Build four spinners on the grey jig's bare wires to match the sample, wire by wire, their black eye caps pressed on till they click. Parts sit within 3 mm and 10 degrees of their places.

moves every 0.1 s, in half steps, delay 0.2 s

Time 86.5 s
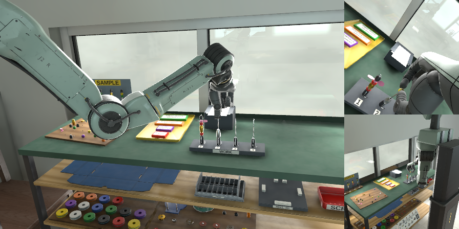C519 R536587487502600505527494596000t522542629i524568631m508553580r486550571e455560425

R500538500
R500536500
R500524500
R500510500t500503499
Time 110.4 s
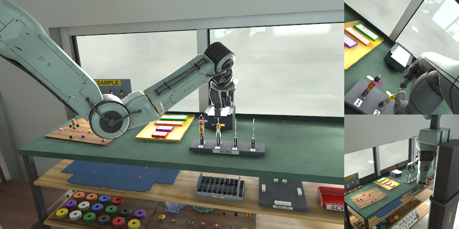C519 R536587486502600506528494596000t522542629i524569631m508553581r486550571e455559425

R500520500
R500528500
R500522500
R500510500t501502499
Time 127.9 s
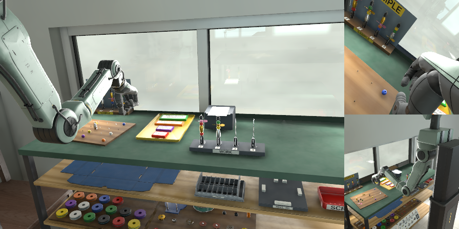C519 R440603555502600504528495596006t522538629i524574630m508552589r486549579e412570442

R499512501
hold
hold
hold
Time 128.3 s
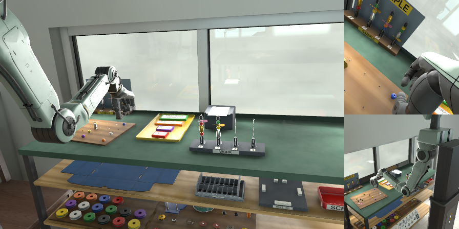C519 R439606556502600505528494596006t522538629i524574630m508552589r486549579e411570442

R500520500
R499540501500500503500
R499538501
R500526500
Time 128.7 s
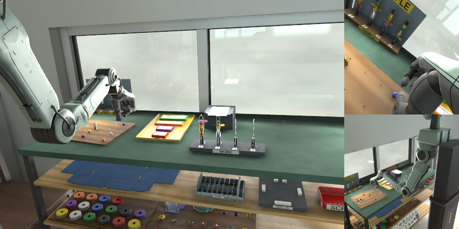C519 R438611556501600505528495596006t522538629i524574630m508552589r486549579e411570442

R500516500
R500508500
hold
hold
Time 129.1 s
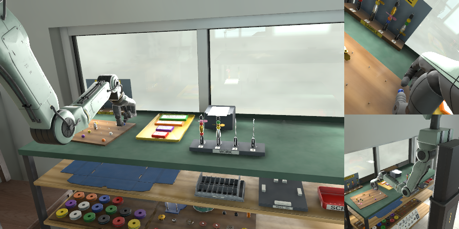C519 R438615556501600505528495596006t522538629i524574630m508552589r486549579e411570441

Rt500501500i500499500
Rt500505500i500495500
hold
Ri500495500
Rt500503500i500495500
Ri500495500
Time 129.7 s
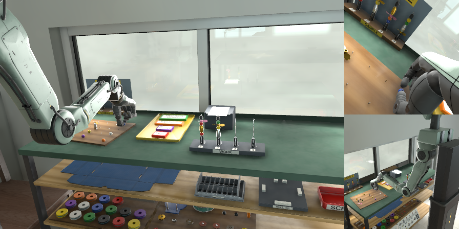C519 R438615556501600505528495596000t522542629i524570630m508552589r486549579e411570441

Rt500500499i500499499
Rt501501498i501498498m500500497r500500497
Rm500500496
Rt501504499i501496499r500500496
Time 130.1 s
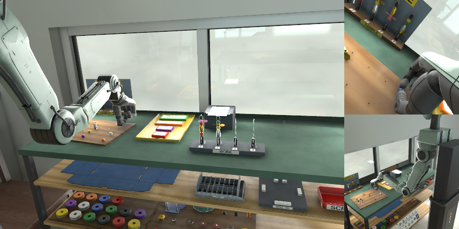C519 R438615556501600505528495596000t522542629i524569631m508552589r486549579e411570441

Rt500504499m500500496r500500497
Rm500500496r500500497
Ri500496498m500500496r500501497
R500498500
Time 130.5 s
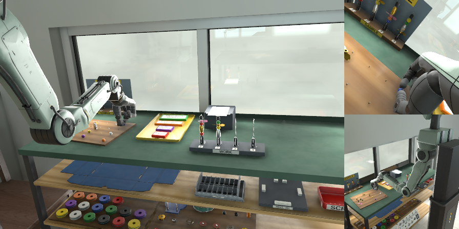C519 R438615556501600505528495596000t523542629i525568631m508552584r486549575e411570441

R500484500
R501464499
R510442493
R522434486
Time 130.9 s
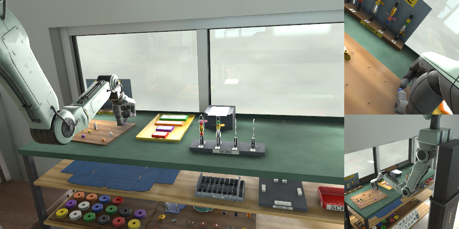C519 R438612556501600505528495596000t522542629i524568631m508552581r486550572e411570441

R546438470
R569448454
R582460448
R585468445
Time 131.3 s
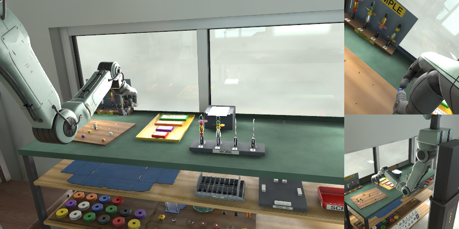C519 R446599551501600506528494596000t522542629i524568631m508552581r486550572e414570440

R587470444
R585472442
R584470444
R585470445
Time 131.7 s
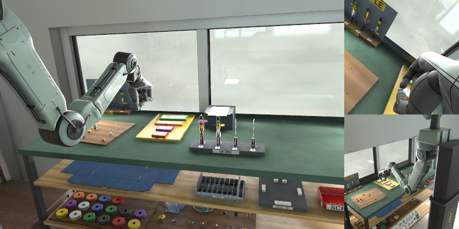C519 R465591539501600506528494596000t522542629i524568631m508552581r486550572e421570437

R586470447499500499500
R585474445
R585478442
R588484442
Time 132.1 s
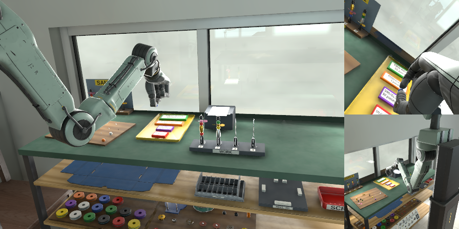C519 R484585526501600506528494596000t522542629i524568631m508552581r486550572e430568436

R588490442
R588494442
R588496442
R588498442
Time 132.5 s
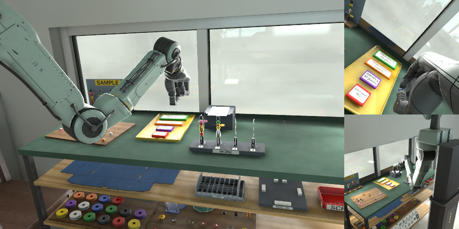C519 R504581513501600505528494596000t522542629i524568631m508552581r486550572e440565433

R587500441
R587500441
R588498442
R588498442
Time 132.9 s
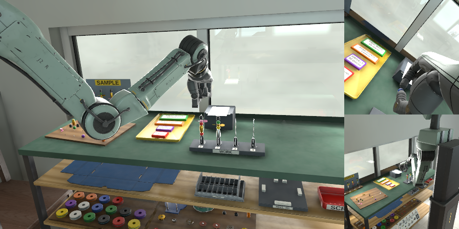C519 R523581500501600505528495596000t522542629i524568631m508552581r486550572e452560430

R584500444
R578500449
R559502461
R538504474
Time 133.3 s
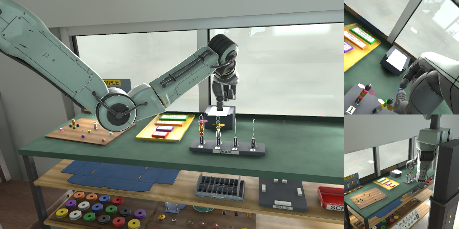C519 R543581487500600505528495596000t522542629i524568631m508552581r486550572e464553426

R516504488
hold
hold
R500500500
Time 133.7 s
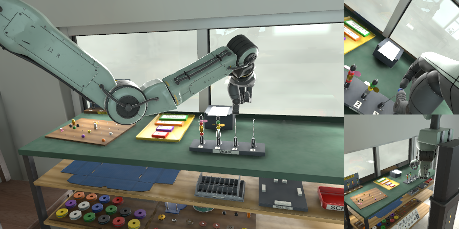C519 R550582482501600505528495596000t522542629i524568631m508552581r486550572e467550425

hold
R500506500
R500518500
R500522500
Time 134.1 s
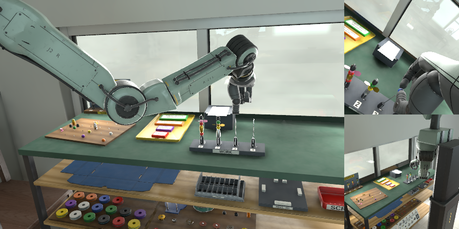C519 R550582482501600505528495596000t522542629i524568631m508552581r486550572e467551425

R500516500
R500512500
R500512500
R500520500
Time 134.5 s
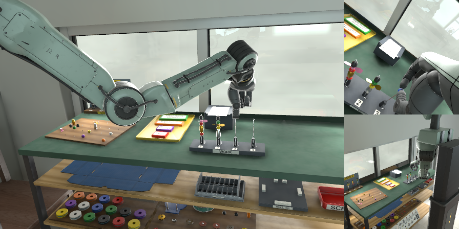C519 R550586482501600505528495596000t522542629i524568631m508552581r486550572e466551424

R500534500
R500544500
R500546500
R500546500
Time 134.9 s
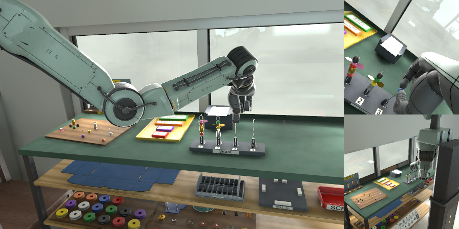C519 R550592482501600505528495596000t522542629i524568631m508552581r486550572e465552424

R500546500
R500536500
R500518500
R500506500t500502499i500498499
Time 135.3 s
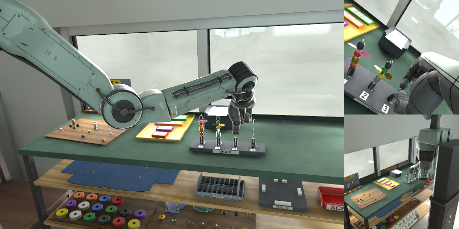C519 R550603482501600505528495596000t522542629i524568631m508552581r486550572e464553424

Rt500501500i500500501
Rt500499500i500501500
hold
Rt500498500i500502499
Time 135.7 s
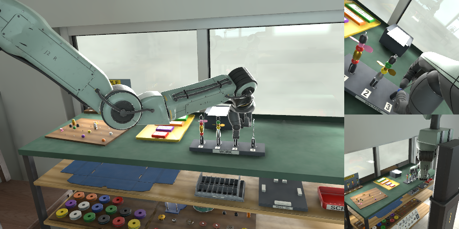C519 R550604482501600505528495596000t522542629i524568632m508552581r486550572e464553424

Rt500497500i499504500m500500502r500500502
Rt500496500i499505500m500500505r500499504
Rt500498500m500500506r500499505
Rm500500506r500499505
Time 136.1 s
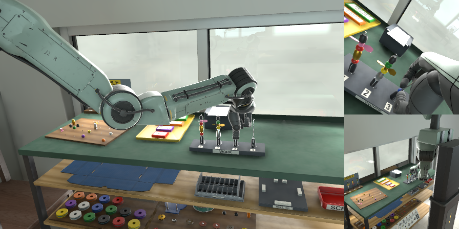C519 R550604482501600505528495596003t522540629i524571631m508552582r486550573e464553424

Rm500500503
Rm499500502r500500502
hold
hold
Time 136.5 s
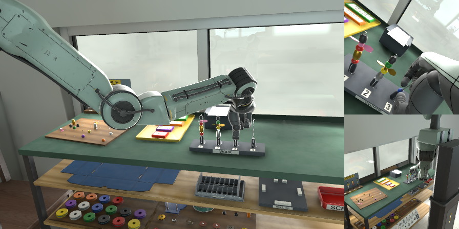C519 R550604482501600505528495596006t522538629i524574631m508552589r486548579e464553424

R499480501t500500499
R499458501m500500501
R499436499
R499420499
R491424502
